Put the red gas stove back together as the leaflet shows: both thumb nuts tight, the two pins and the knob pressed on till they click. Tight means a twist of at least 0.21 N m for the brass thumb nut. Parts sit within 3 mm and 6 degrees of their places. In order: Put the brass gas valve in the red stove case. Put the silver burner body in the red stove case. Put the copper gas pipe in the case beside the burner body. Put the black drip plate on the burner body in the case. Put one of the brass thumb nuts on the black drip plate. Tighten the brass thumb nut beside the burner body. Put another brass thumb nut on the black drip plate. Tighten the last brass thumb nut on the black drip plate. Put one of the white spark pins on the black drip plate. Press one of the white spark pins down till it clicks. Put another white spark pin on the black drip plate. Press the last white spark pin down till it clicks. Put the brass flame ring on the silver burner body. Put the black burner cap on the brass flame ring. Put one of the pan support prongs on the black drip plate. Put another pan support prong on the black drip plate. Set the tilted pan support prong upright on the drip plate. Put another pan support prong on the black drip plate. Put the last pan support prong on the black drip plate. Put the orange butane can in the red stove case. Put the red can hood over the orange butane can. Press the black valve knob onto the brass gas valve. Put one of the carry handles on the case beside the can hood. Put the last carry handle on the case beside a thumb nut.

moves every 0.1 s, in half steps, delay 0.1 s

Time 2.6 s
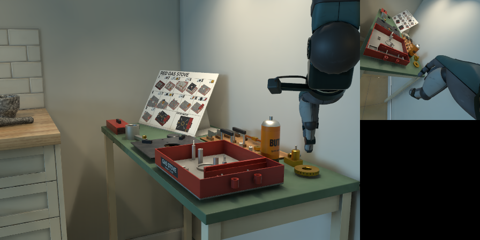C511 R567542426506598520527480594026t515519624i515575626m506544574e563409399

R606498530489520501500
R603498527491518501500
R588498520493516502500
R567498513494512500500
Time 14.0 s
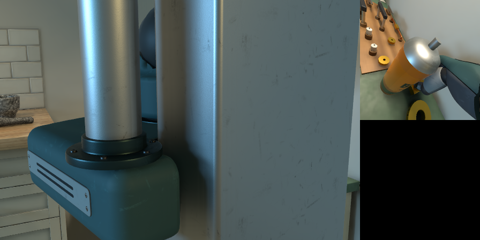C511 R589581534498600502556500583000t516542621i517558623m506544569e542471450

Rt500500501i500500501m500500497
Rt500503500i500497499m500500497
Rt500506499i500494498m500500497
Rt500504499i500497499m500500497
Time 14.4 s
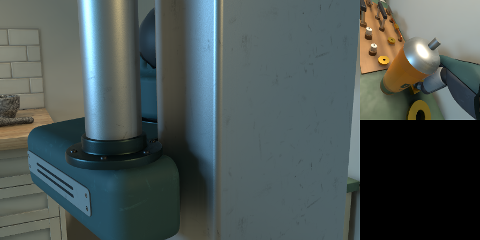C511 R589581534498600502556500583000t516541622i516559624m506544566e542471450

Rt500499500i500500501m500500499
Rt499489502i499508502m500500502
Rt499479503i499515502m500500507
Rt499478502i499516501m500500506
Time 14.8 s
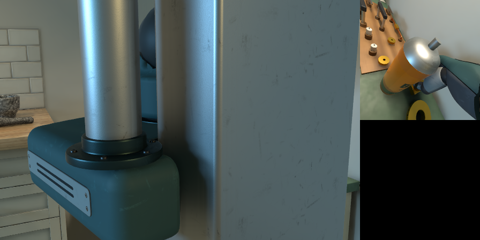C511 R589580534498600502556500583006t515533624i516565625m506544567e542471450

Rt500482500m500500503
Rt500487499m500500502
Rt500494500m500500504
Rt500500501
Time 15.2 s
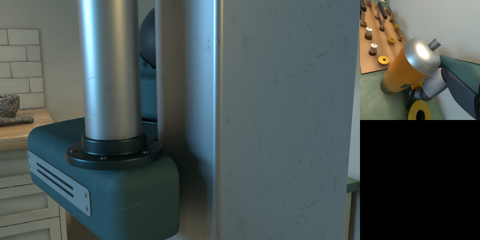C511 R589581534498600502556500583030t515515624i515575625m506543572e542471450

Rt500503500
Rt500504500
R500490500
R501472498t500501500
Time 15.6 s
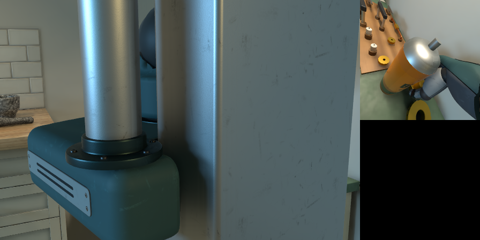C511 R589580534498600502556500583027t515518624i515575625m506544574e542471450

R501462498
R501462498
R500470500
hold
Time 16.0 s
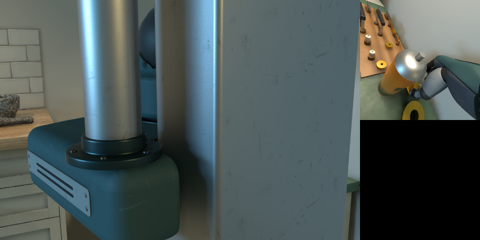C511 R589572534498600502556500583026t515518624i515575625m506544574e541465449

hold
hold
R500500500
R500496500499498497500
R499490502497492495500
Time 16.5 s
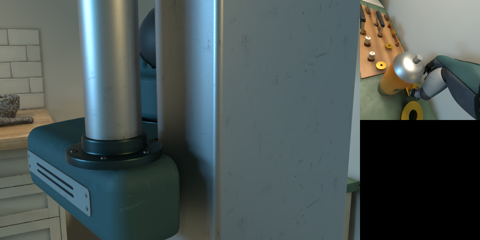C511 R589572534498600501555500584026t515518624i515575625m506544574e541465448

R497488501496490494500
R497488501496490494500
R499492502497492495500
R499496502499496497500
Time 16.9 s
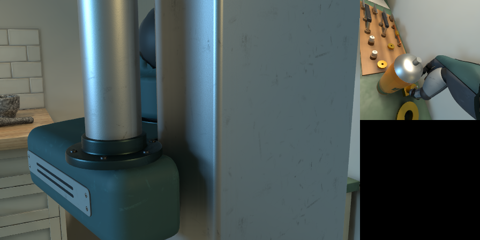C511 R589569534503600499549500587026t515518624i515575625m506544574e540463448

R500498500
hold
hold
hold
R496514501497492495500
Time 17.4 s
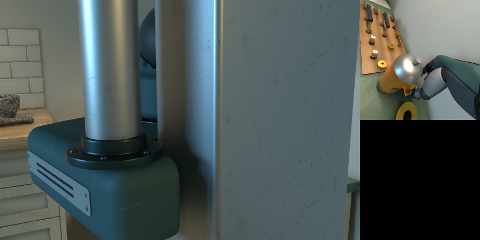C511 R589569534503600499549500587026t515518624i515575625m506544574e540463448

R493528502495484490500
R491538501495484490500
R494540500496488492500
R496536499
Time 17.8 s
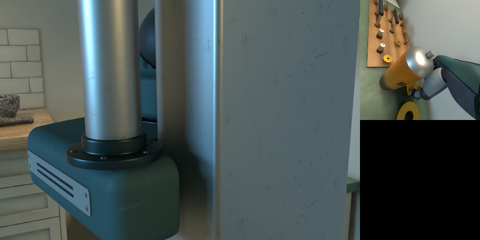C511 R588576535510599496539500592026t515518624i515575625m506544574e540468450

R498530499
R500516500
hold
hold
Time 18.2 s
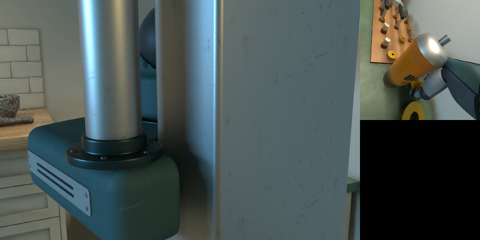C511 R588580535510599496538500592026t515518624i515575625m506544574e541470451

hold
hold
hold
R503498499
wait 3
Rt500504500i500496500
hold
Rt500504500i500495500
Rt500504500i500496500
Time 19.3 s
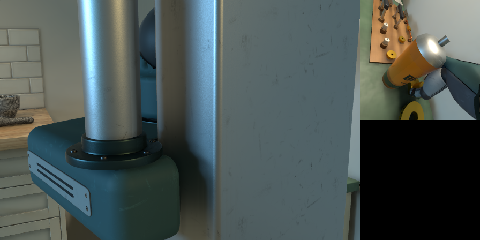C511 R588580535510599496538500592022t515521624i515572625m506544574e541470451

Rt500504500i500496500
Rt500504500i500496500
Rt500504500i500496500
Rt500504500i500495500
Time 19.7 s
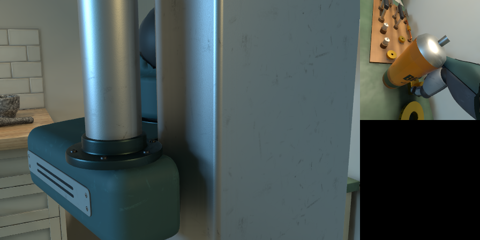C511 R588580535510599496538500592014t515526624i515567625m506544574e541470451

Rt500504500i500495500
Rt500504500i500495500
Rt500504500i500495500
Rt500504500i500495500
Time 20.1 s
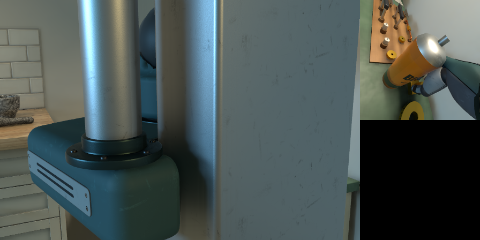C511 R588580535510599496538500592007t515531624i516561626m506544574e541470451

Rt500504500i501495500
Rt500504500i501495500
Rt500504500i501495500
Rt500505500i501495500
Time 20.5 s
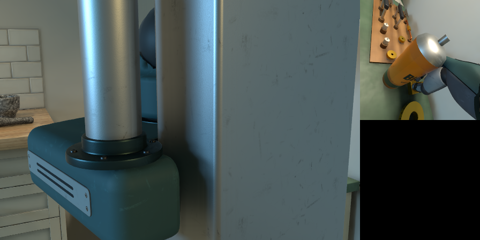C511 R588580535510599496538500592000t515535624i516555626m506544574e541470451

Rt500505500i500495500
Rt500505500
Rt500505500
Rt500505498i501495498
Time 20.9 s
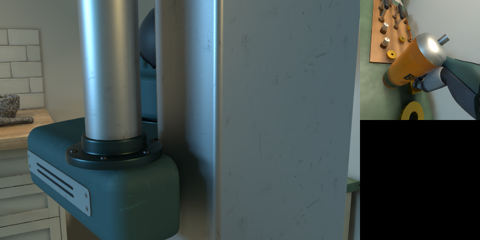C511 R588580535510599496538500592000t515539625i517551625m506544574e541470451

Rt501510497i502491497m500500498
Rt501507497i501494498m500500497
Rt500506499i500498500
Rt500504499i499501500m500500499
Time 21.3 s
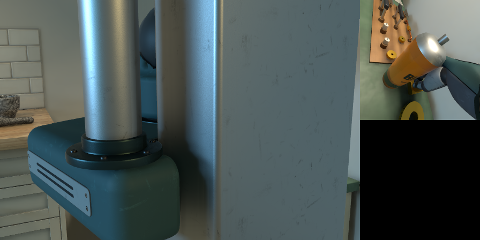C511 R588580535510599496538500592000t515539625i517550625m506544571e541470451

Rt500495500i499509501m500500501
Rt500483500i498519501m500500503
Rt500479500i498524501
Rt500481499i499517499
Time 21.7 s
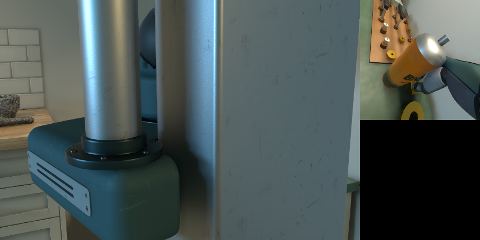C511 R588580535510599496538500592014t515526625i515568627m506544574e541470451

Rt500487499
Rt500491499
hold
Rt501498499
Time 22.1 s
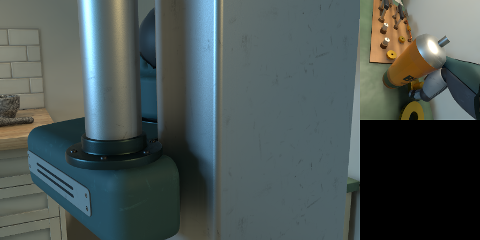C511 R588580535510599496538500592031t515514624i515575625m506544574e541470451

Rt501500499
R500492500t501502500
R500474500t500503500
R501462498t500504501
R501462498
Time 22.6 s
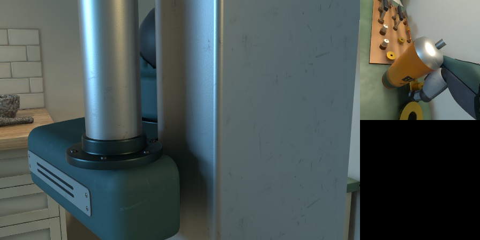C511 R588578535510599496538500592031t516514623i515576625m506544574e540468450

R502470501t500503501
R500486500
hold
hold
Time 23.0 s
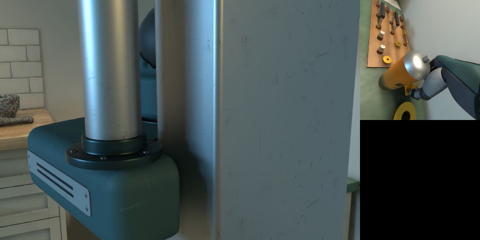C511 R588572535510599496538500592026t516518624i515576625m506544574e540464449

hold
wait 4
R500494500501504503500
R500490500502510507500
R501488498504512508500
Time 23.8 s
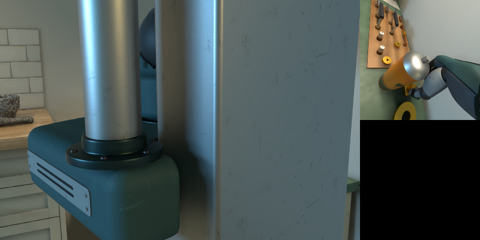C511 R588571535508600496540500591026t516518624i515576625m506544574e540464449

R503490499504510506500
hold
R500496500499502502500
hold
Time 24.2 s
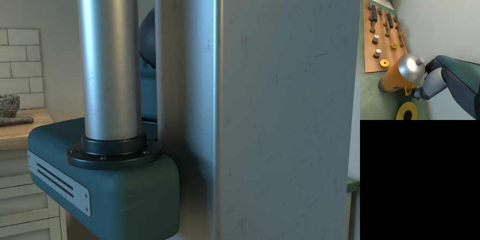C511 R588569534504600498546500589026t516518624i515576625m506544574e540463448

hold
R500516500501498498500
R499532502499494496500
R499540502
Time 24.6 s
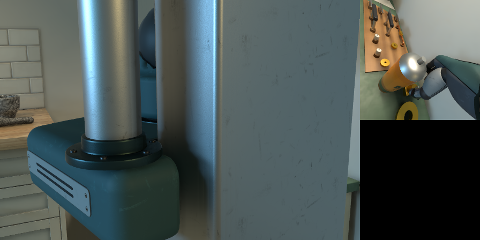C511 R588572535506600497544500590026t516518624i515576625m506544574e540465449

R500538500499498497500
R500532500
R500526500t499500500
R501516498500500500500
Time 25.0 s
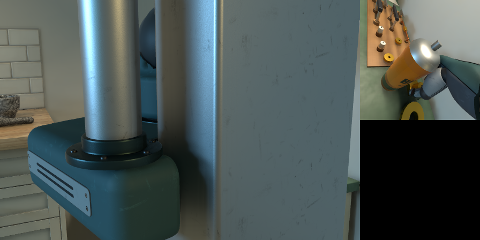C511 R588579535507600497543500590026t516518624i515576625m506544574e541469450

R501506498
hold
hold
Rt500505500i500495500
hold
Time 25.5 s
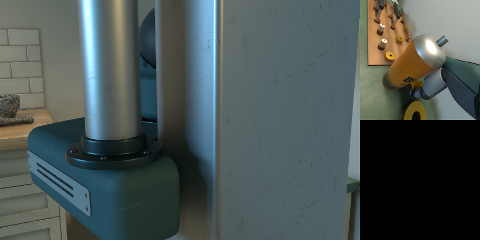C511 R588581535506600497543500590025t515519624i515575625m506544574e541471451

Rt500505500
Rt500504500i500495500
Rt500504500
Rt500504500i500495500
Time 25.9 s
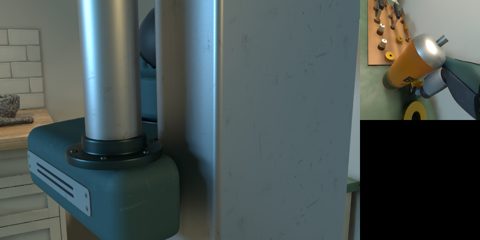C511 R588581535507600497543500590016t515525625i515569625m506544574e541471451

Rt500505500i500495500
Rt500505500i500495500
Rt500505500i500495500
Rt500504500i500495500
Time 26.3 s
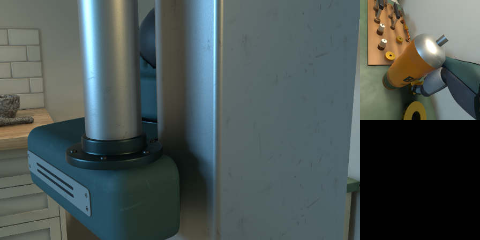C511 R588580535507600497543500590008t515530625i515563625m506544574e541471451

Rt500505500i501495500
Rt500505500i501495500
Rt500505500i501495500
Rt500505500i500495500
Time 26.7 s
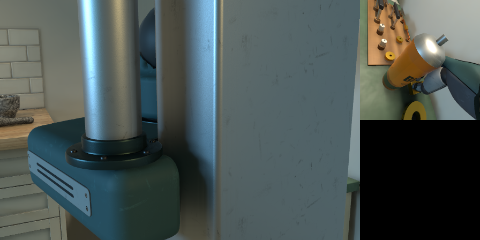C511 R588580535507600497543500590000t515535625i516558626m506544574e541471451

Rt500505500i500495500
Rt500505500i500495500
Rt500503499
Rt501509497i502490497m500500498
